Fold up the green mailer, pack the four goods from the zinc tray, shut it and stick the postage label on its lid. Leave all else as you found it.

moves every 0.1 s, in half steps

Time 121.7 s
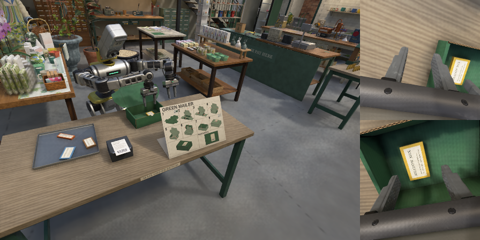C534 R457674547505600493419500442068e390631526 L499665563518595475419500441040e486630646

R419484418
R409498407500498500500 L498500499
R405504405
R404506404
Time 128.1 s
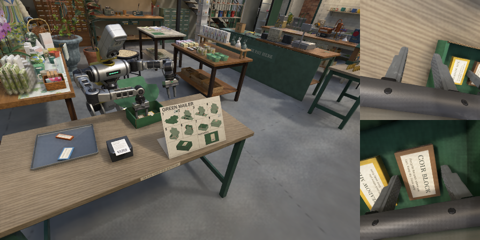C534 R445700539505600493419500442067e377645513 L499665562518595475419500441040e486630646

R500508500
hold
R500488500
R500452500
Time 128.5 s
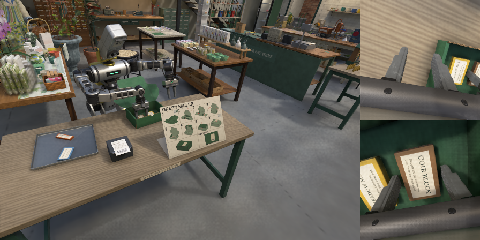C534 R445699539504600493419499442067e377645513 L499665562518595475419500441040e486630646

R500410500
R500388500
R496392494
R472422469500504500500
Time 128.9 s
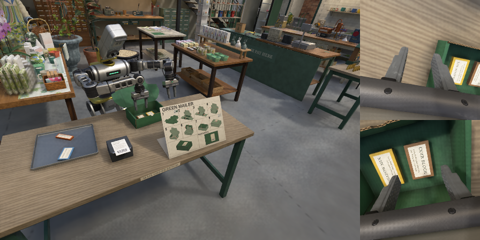C534 R444676538505600493419500442067e377634514 L499665562518595475419500441040e486630646

R444456441500510500500
R422484417500512500500
R412498406500514500500
R407506401502514501500
